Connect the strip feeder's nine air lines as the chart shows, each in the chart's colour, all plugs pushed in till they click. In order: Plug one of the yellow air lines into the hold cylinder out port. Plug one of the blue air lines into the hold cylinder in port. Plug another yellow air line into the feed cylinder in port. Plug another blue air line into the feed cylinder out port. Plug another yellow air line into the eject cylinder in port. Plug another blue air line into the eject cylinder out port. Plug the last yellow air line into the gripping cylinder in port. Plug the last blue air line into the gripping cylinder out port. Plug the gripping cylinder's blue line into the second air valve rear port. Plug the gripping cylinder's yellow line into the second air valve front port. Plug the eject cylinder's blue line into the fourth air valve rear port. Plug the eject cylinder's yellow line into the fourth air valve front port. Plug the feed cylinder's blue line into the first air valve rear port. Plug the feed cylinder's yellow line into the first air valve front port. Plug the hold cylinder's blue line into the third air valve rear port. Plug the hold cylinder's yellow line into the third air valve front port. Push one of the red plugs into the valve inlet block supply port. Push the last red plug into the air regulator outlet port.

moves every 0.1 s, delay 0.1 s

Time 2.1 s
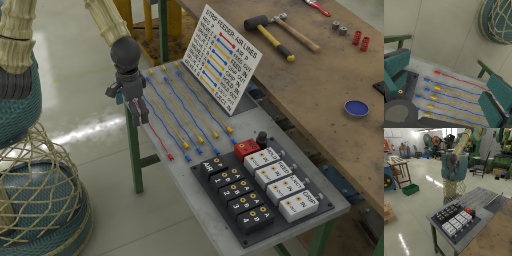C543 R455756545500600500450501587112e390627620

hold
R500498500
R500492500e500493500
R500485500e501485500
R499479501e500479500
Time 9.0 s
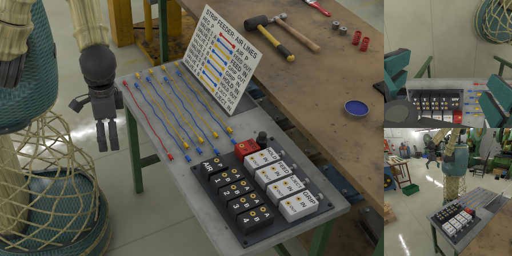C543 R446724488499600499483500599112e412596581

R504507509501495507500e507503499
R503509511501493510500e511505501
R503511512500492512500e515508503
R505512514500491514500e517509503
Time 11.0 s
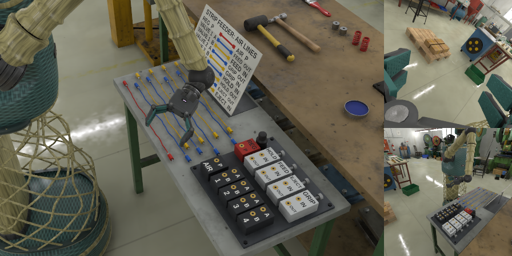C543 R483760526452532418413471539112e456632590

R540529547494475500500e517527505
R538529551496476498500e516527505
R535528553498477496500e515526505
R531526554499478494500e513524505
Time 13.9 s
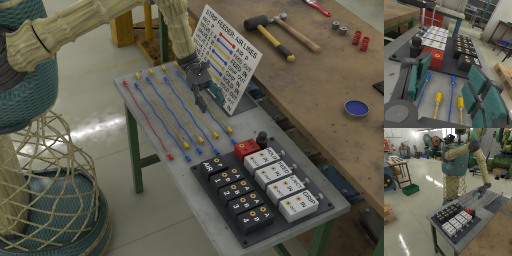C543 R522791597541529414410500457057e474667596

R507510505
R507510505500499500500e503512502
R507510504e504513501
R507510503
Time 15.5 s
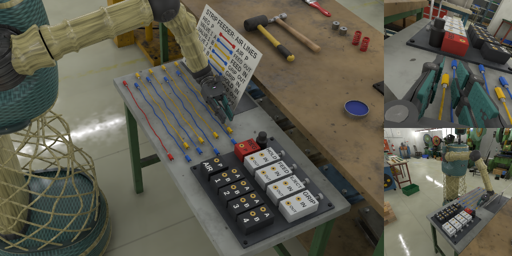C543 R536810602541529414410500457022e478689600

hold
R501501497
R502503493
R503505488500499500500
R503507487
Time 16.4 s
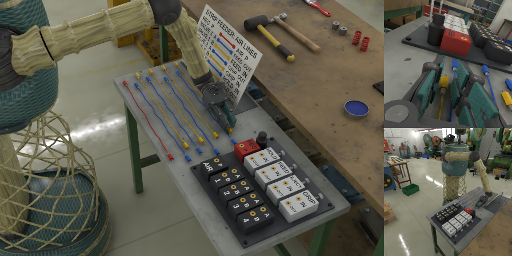C543 R537814596542529414410500456022e480692598

R499503500
hold
R500503499501500500478
R500503500
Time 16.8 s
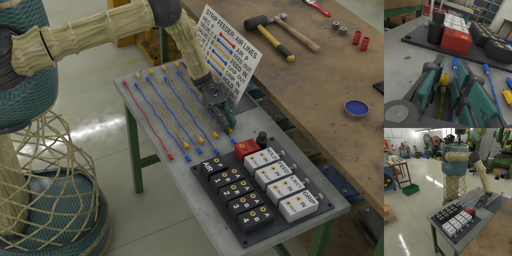C543 R537815596542529414410500456022e480693598

hold
hold
hold
hold
R501499501
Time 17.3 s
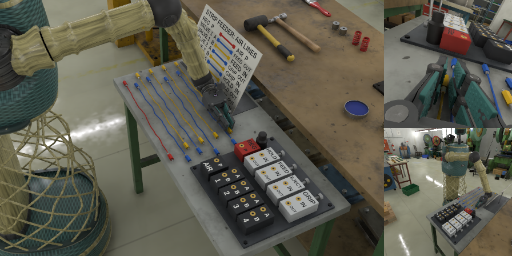C543 R537815596542529414410500456014e480693598

R501494500
R502484499503500501500
R503473497504500502500e500471485
R507462494508501502500e500459474
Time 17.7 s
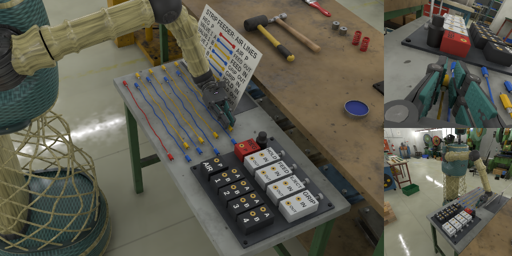C543 R538811596542532415410500456014e480689597

R510457490511502503500e500454465
R513455487513503505500e498450456
R514459484515503505500e497454450
R515467480516503505500e498463444
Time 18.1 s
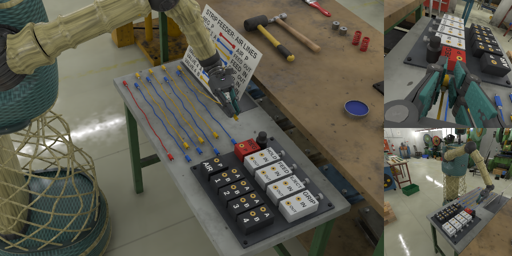C543 R542793591538548421409503458014e479670583

R514476476517503506500
R515485473518503506500
R515491470518503506500
R514494469518503505500e497494434
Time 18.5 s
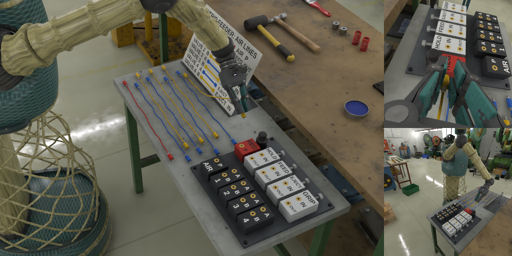C543 R548783581530569434407506464014e478657558

R513495469518503505500e496499433
R514495468518503506500e494503435
R514495469518503506500e492506437
R514495469518503506500e491511439
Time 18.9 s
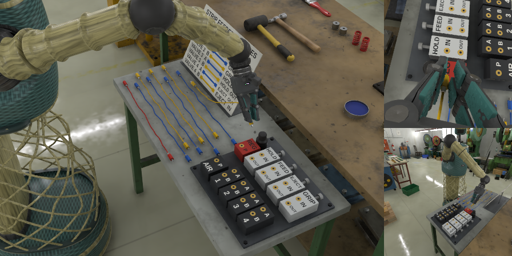C543 R554781567521586454405507470014e476656531

R513496470518503505500e490514442
R512497470519503505500e489518444
R509498472518503506500e488520448
R504499475518504506500e487522451
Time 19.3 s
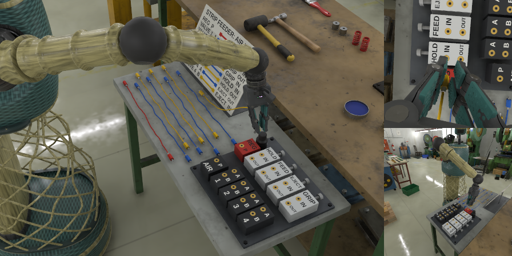C543 R560779554512597479403507476014e472661506

R499502477518504505500e486523454
R495504480518505505500e485523457
R491504483518505505500e484524459
R490506485517505505500e485524463
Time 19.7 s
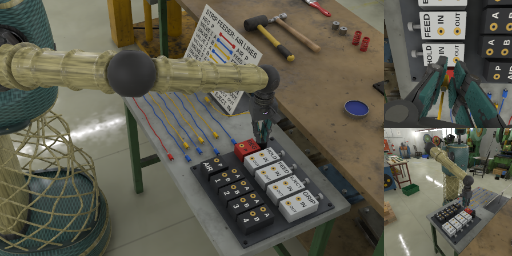C543 R559780545504600505401504484014e466671486

R490509486515505505500e486524468
R492512490512504504500
R494517493509503503500
R497521497
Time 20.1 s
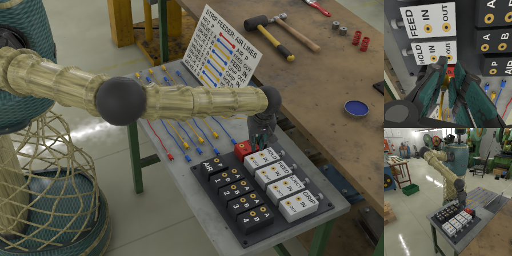C543 R556785539499597525400501492014e460680472

R498524500
R499523501500500500500
R499519500
R499513500
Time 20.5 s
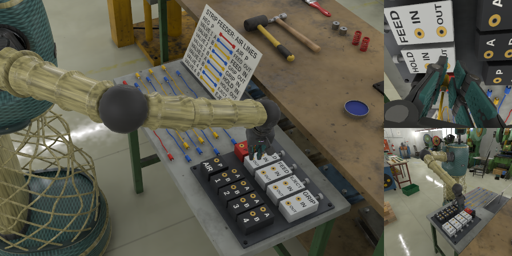C543 R555795539498596527400500493014e461686472

R500509501
hold
hold
R499499500
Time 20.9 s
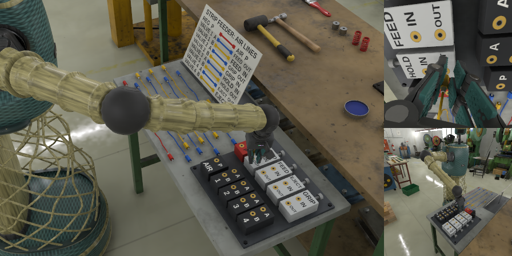C543 R555798539498596527400500493014e462688472

hold
hold
R500503502
R500507503
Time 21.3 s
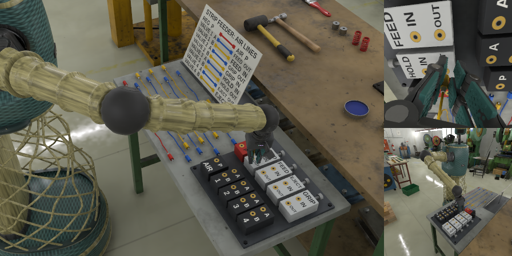C543 R555798539498596527400500493014e462688472

R499508502e502508500
R499506501e501507499
R499506500
R499507500
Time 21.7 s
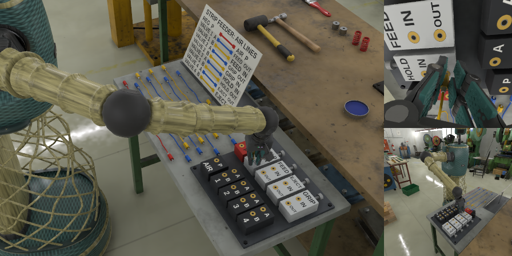C543 R555801539498596528400500493014e463690472

R499508500
R499509500
R499511500
R499513500
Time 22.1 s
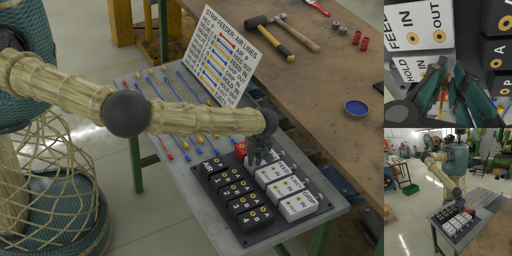C543 R555802539499596528400501493014e463691472

hold
hold
R499504500
R499500500498500501510
R499499500499500501508
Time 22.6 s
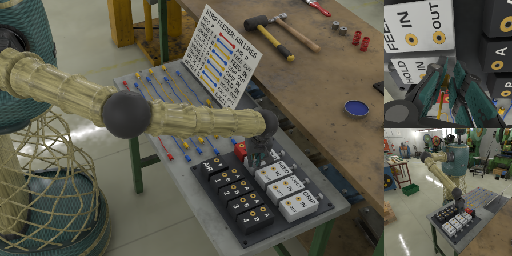C543 R555803539498596528400501493014e463691472

hold
hold
R499498501
R499495501
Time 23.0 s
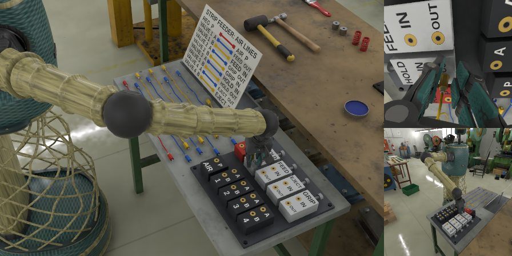C543 R555803539498596528400500493022e463691473

R500490500
R500480500
R499472501499500500500
R498467503498499499500e495484498
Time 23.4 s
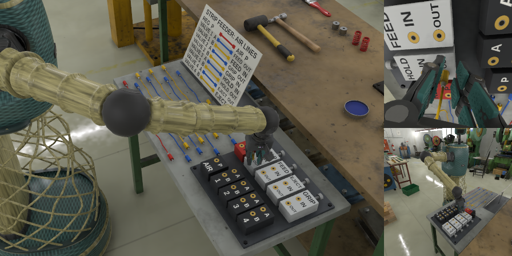C543 R555798539498596528400500493022e462688472

R497467505496499499500e496481501
R494474509492498499500e500477509
R492482514488497499500e505474518
R490489519485496498500e509472526
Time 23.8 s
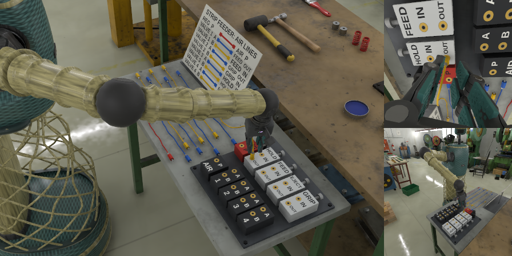C543 R554786541499598522400501491022e460680473

R489493519482496497500e512471532
R487496520481495497500
R487497521482495498500
R487497522482495498500
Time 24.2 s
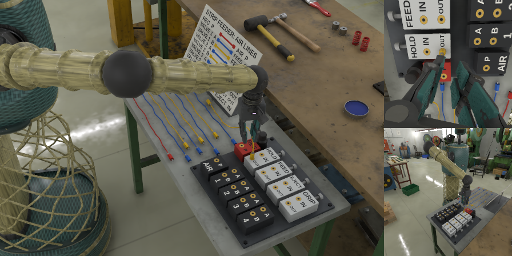C543 R549782549502600498401501484022e464668485

R488497523481495497500
R488498523481495497500
R488499522482496497500e512484551
R489503521482496496500e511489551
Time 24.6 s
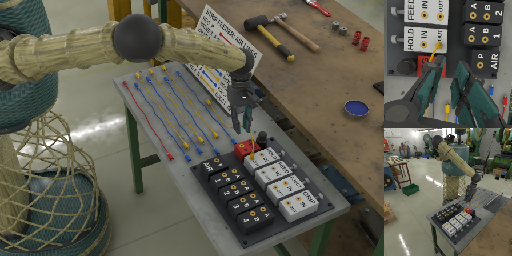C543 R544781558507595471403500477022e470657506

R490507520483496496500
R491512520483496495500
R492515521482496494500
R493518520482496493500e512509562
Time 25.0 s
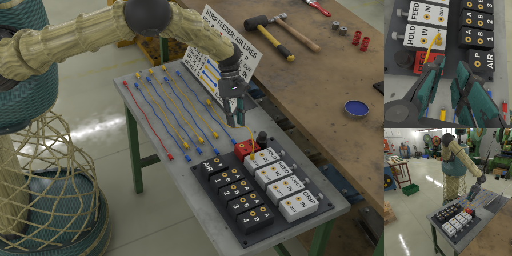C543 R540784567515585449404499471022e475653529

R494519520483496493500
R493520518483496493500
R493520519483496493500
R494519519483496494500e505527556
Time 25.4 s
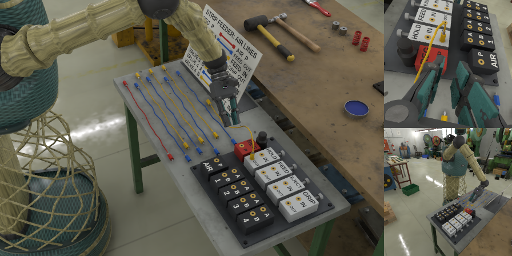C543 R537792575526566430406500466022e479658556

R496520518484496494500e504532552
R500522515485497494500e503536549
R503523514486498494500e502539544
R506522513489499495500
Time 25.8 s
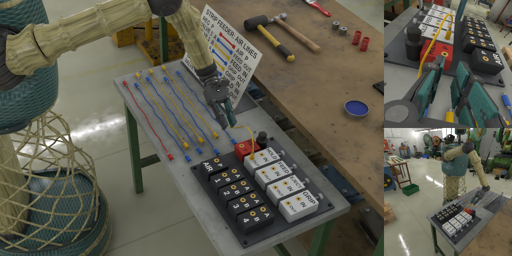C543 R535801582535545418408500461022e481671578

R508519510491500496500
R507513505494500497500
R504508503497499498500
R502503502
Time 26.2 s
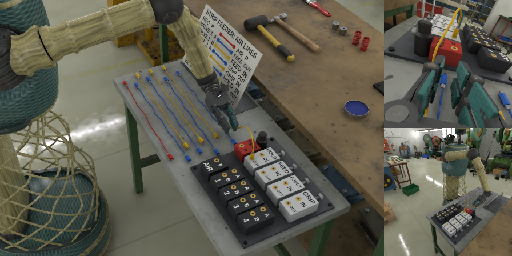C543 R538810586537531412408499461022e481686591

hold
R500500499500500500500
hold
hold
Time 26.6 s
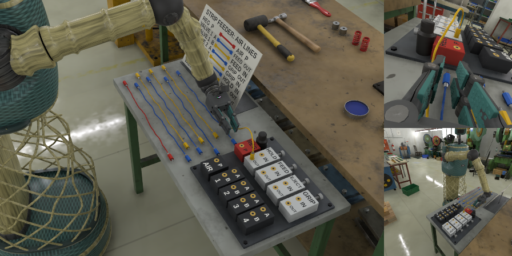C543 R539810586538530412408500460022e481687592

hold
R500501497
R501503493
R502505488e503503493
R502507485e504505491
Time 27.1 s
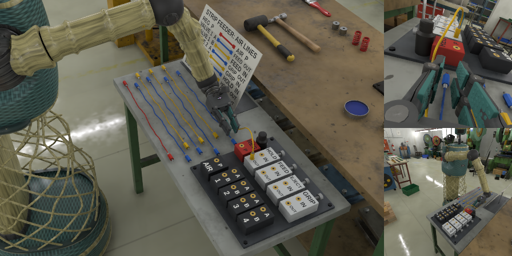C543 R539811585538530413408500460022e482687591

R502509488e503506494
R501509494500499500500e502507498
R500507499e501506500
R499504500e501505501
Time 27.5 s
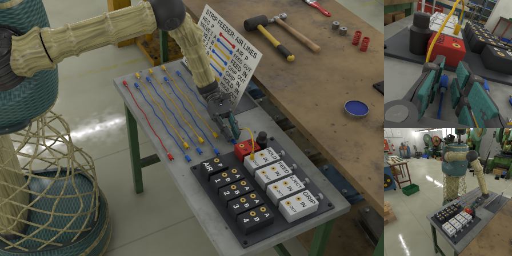C543 R540815580538530413409500460022e483690589

R500502500e500502502
Re500501501
hold
R499500501500500500478
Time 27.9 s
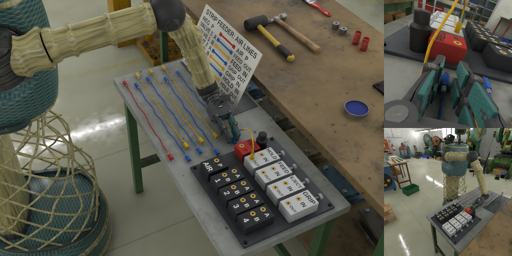C543 R540816580539529413409500459022e483691589

hold
hold
R500500500
hold
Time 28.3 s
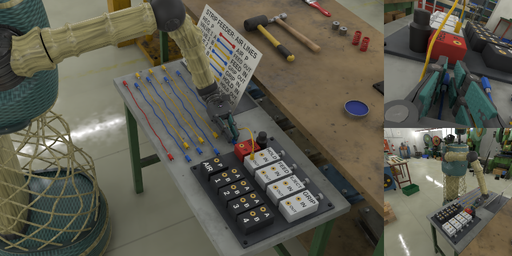C543 R540816580539529413409500459014e483691589

hold
R500497500
R500492500
R499482498502500500500e499481491
R497472496505501501500e498467483
R495463492508502503500e496454474
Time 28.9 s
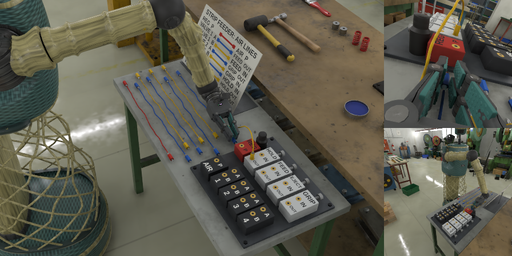C543 R540812580539530413409500459014e483687588

R494457488511502504500e494446463
R494456485514502505500e491442452
R495459483516503505500e490448446
R499468481517503506500e490459441
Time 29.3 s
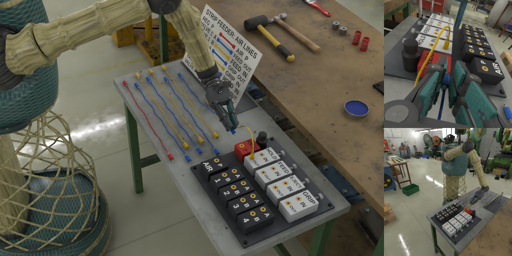C543 R537795576535546419408502461014e480665573

R503477480517503506500e491471439
R506486479518503506500e492481438
R508492479518503506500e493489438
R510494477518503506500e492495437
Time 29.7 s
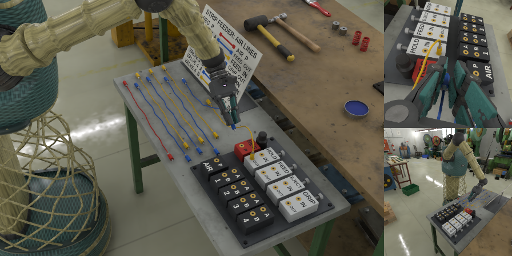C543 R538784568528568432406504466014e476651548

R510494477518503506500e491500437
R509495478518503506500e489504438
R509495478518503506500e488508439
R509495479518503506500
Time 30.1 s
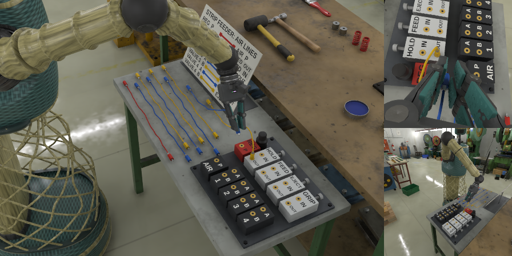C543 R542782558518585451404504471014e472651521

R509495479518503506500
R509496480518503506500
R510498481518503506500
R513499485518504505500e490527457
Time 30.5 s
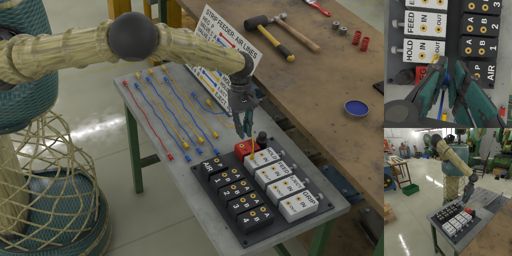C543 R546780549509597475403503476014e466656498

R517501489518505504500
R520503494518505504500
R523504499518506504500
R523506500517506503500
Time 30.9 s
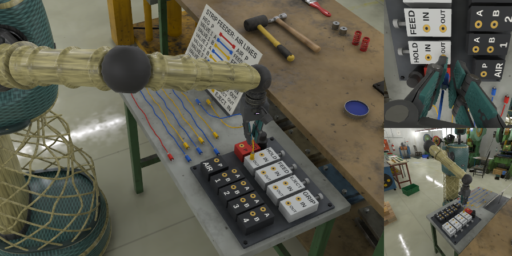C543 R553780544501600502401501483014e463668483

R521509500516505502500
R516512501513504501500
R511517502509503501500
R506521503e506521500
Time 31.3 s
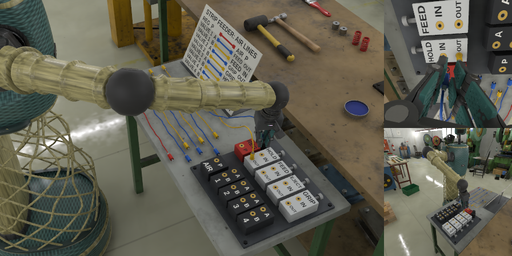C543 R562784543498597525400500491014e465680479

R502524503501501500500
R500523501
R499519500
R499514501
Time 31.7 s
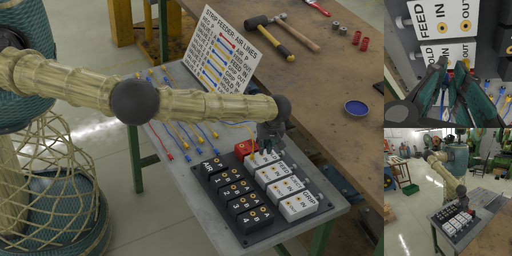C543 R564794544498596528400500493014e467688480

R499508501
hold
hold
hold
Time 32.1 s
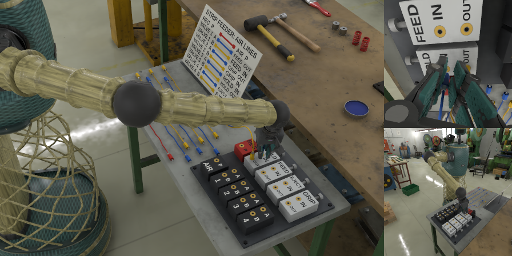C543 R564798544498596528400500493014e468690480

R500500501
hold
hold
R500499501
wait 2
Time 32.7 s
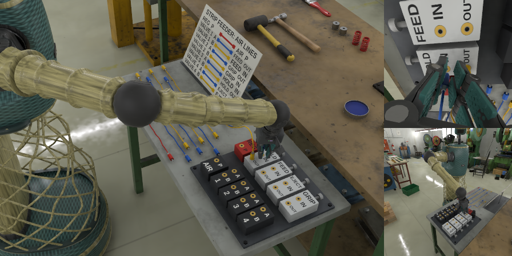C543 R564798544498596528400500493014e468690480

R499500501
hold
R500503500
R501505500
R501506501
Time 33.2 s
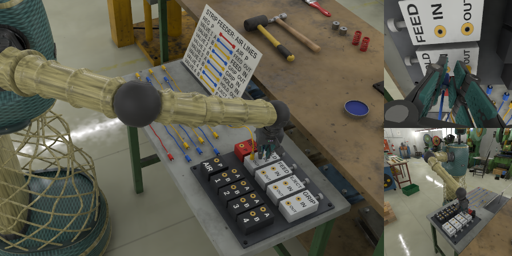C543 R564799544498596528400500493014e468690481

R500505501
R499505500
R499506500
R499507500
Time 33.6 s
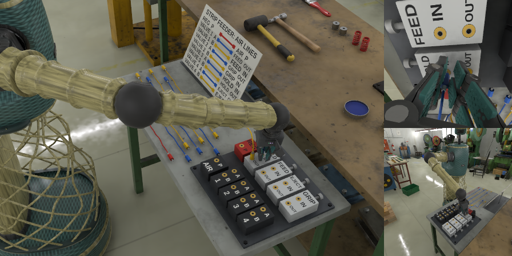C543 R564801544498596529400500493014e469691481

R500508500
R499510500
R499512500
R499512500
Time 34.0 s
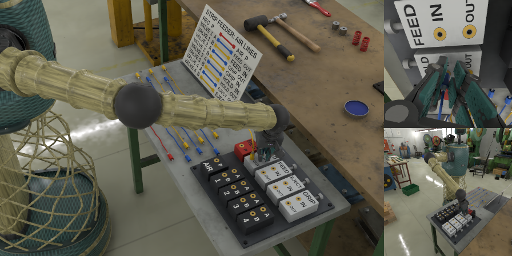C543 R564802544498596529400501493014e469692481

hold
hold
R499504500
R499500500499500501510
R499500500499500501508
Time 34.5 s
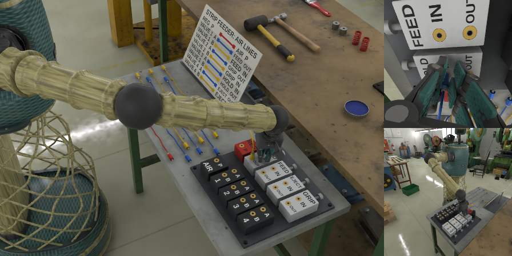C543 R564803544498596529400500493014e469692481

R499499500499500500500
R500498501
R500498501
R500495500
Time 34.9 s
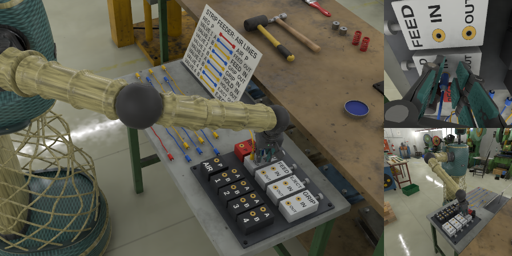C543 R564803544498596529400500493022e469692481

R500490500
R499480501e496492496
R499471501e494489494
R497467502498499500500
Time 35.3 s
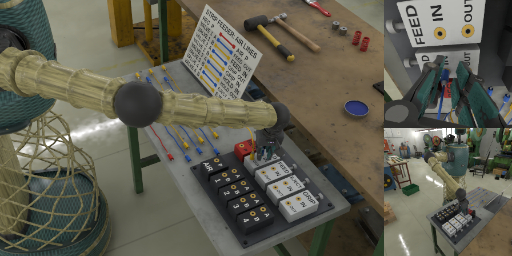C543 R564798544498596529400500493022e468690481

R494468503495498499500
R490474507491497499500
R486481511488496498500
R482490513485496498500
